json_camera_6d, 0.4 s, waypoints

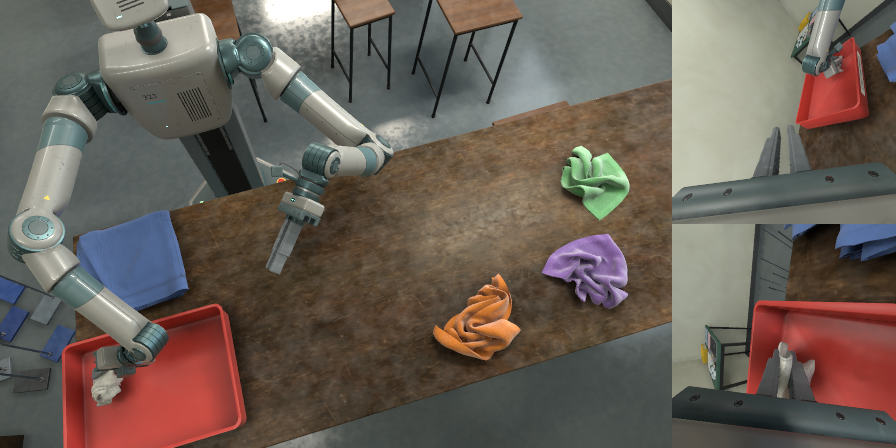R -617 392 1139, -71 46 53, 65 14 75, 14. L -137 94 969, -40 91 -3, -48 -19 86, 13. Base. Camera 1238, -4 -40 -91
{"right": {"position": [-0.617, 0.392, 1.139], "rotation": [-0.269, -0.876, 0.399, 0.649, 0.141, 0.748], "gripper": 0.014}, "left": {"position": [-0.137, 0.094, 0.969], "rotation": [-0.779, -0.359, -0.515, -0.480, -0.187, 0.857], "gripper": 0.013}, "base": [0.000, 0.000, 0.000]}

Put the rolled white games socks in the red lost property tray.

{"right": {"position": [-0.592, 0.393, 1.154], "rotation": [-0.278, -0.869, 0.409, 0.655, 0.140, 0.743], "gripper": 0.009}, "left": {"position": [-0.137, 0.094, 0.969], "rotation": [-0.778, -0.360, -0.514, -0.481, -0.185, 0.857], "gripper": 0.013}, "base": [0.000, 0.000, 0.000]}
